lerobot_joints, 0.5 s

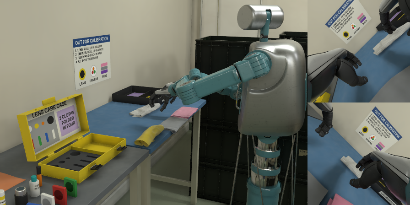R joints 38 18 -34 100 3 -67 35, 605 -137 926, 32 2 -95, 95 7 32, 41, tips 15 19 124, 21 75 125, 4 75 125. L joints 70 21 -84 94 11 -71 79, 595 38 926, 32 -2 -95, -94 7 -32, 41, tips 15 -19 124, 21 -75 125, 4 -75 125. Torso joints 324. Base. Camera -141 1791 1462, 38 -89 -26, -92 -40 1
{"right_j1.pos": 37.6, "right_j2.pos": 18.1, "right_j3.pos": -34.3, "right_j4.pos": 99.6, "right_j5.pos": 3.1, "right_j6.pos": -67.4, "right_j7.pos": 34.8, "right_grip.pos": 42, "right_thumb_x.pos": 15.2, "right_thumb_y.pos": 19.2, "right_thumb_z.pos": 124.4, "right_index_x.pos": 21.1, "right_index_y.pos": 74.7, "right_index_z.pos": 125.4, "right_middle_x.pos": 3.7, "right_middle_y.pos": 74.8, "right_middle_z.pos": 125.5, "left_j1.pos": 70.4, "left_j2.pos": 21.0, "left_j3.pos": -83.8, "left_j4.pos": 93.9, "left_j5.pos": 11.3, "left_j6.pos": -70.5, "left_j7.pos": 78.5, "left_grip.pos": 43, "left_thumb_x.pos": 14.9, "left_thumb_y.pos": -18.8, "left_thumb_z.pos": 124.3, "left_index_x.pos": 20.8, "left_index_y.pos": -74.9, "left_index_z.pos": 125.3, "left_middle_x.pos": 4.0, "left_middle_y.pos": -75.1, "left_middle_z.pos": 125.2, "t1.pos": 323.7, "forward.pos": 0.0, "left.pos": 0.0, "turn_left.pos": 0.0}

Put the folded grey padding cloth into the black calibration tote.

{"right_j1.pos": 23.0, "right_j2.pos": 19.8, "right_j3.pos": -37.4, "right_j4.pos": 116.2, "right_j5.pos": -15.1, "right_j6.pos": -64.3, "right_j7.pos": 43.0, "right_grip.pos": 48, "right_thumb_x.pos": 15.0, "right_thumb_y.pos": 15.9, "right_thumb_z.pos": 124.4, "right_index_x.pos": 21.1, "right_index_y.pos": 76.5, "right_index_z.pos": 125.4, "right_middle_x.pos": 3.7, "right_middle_y.pos": 77.0, "right_middle_z.pos": 125.5, "left_j1.pos": 64.5, "left_j2.pos": 28.4, "left_j3.pos": -88.8, "left_j4.pos": 111.1, "left_j5.pos": -7.2, "left_j6.pos": -79.0, "left_j7.pos": 88.0, "left_grip.pos": 48, "left_thumb_x.pos": 14.9, "left_thumb_y.pos": -15.8, "left_thumb_z.pos": 124.3, "left_index_x.pos": 21.2, "left_index_y.pos": -77.2, "left_index_z.pos": 125.3, "left_middle_x.pos": 4.0, "left_middle_y.pos": -76.7, "left_middle_z.pos": 125.2, "t1.pos": 323.3, "forward.pos": 0.1, "left.pos": -0.1, "turn_left.pos": 0.0}
